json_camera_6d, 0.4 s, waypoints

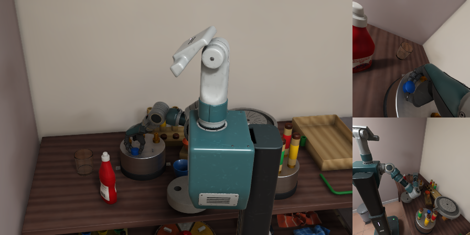R -170 135 1849, -2 87 50, -90 -23 37, 26, tips 14 26 124, 24 67 125, 6 67 125, -10 42 56, -22 42 51. Base. Camera 2010, 1 -86 -51
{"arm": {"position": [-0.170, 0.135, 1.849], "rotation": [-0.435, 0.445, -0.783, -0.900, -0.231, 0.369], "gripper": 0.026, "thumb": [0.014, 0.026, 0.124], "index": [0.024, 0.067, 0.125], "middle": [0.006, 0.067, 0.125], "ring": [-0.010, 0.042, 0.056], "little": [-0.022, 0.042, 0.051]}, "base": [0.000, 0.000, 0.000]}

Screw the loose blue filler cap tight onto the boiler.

{"arm": {"position": [-0.171, 0.134, 1.849], "rotation": [-0.799, 0.292, -0.525, -0.601, -0.411, 0.686], "gripper": 0.009, "thumb": [0.022, 0.056, 0.113], "index": [0.022, 0.052, 0.120], "middle": [0.005, 0.053, 0.120], "ring": [-0.010, 0.043, 0.055], "little": [-0.021, 0.042, 0.051]}, "base": [0.000, 0.000, 0.000]}
